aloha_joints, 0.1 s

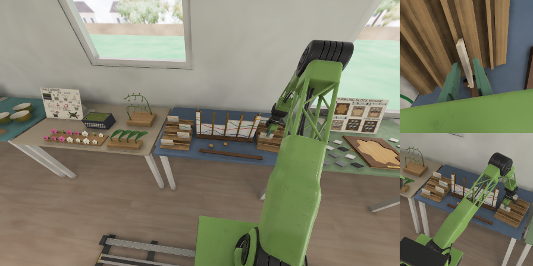R joints 18 51 99 0 29 -100, 852 -259 816, 0 0 -100, -99 13 0, 28. Torso joints 663. Base. Camera 21 204 1588, 71 8 -70, 11 -99 0
[0.316, 0.898, 1.735, 0.002, 0.507, -1.754, 0.27, 0.663, 0.000, 0.000, 0.000]

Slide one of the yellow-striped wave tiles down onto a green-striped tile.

[0.316, 0.898, 1.735, 0.002, 0.507, -1.754, 0.06, 0.663, 0.000, 0.000, 0.000]
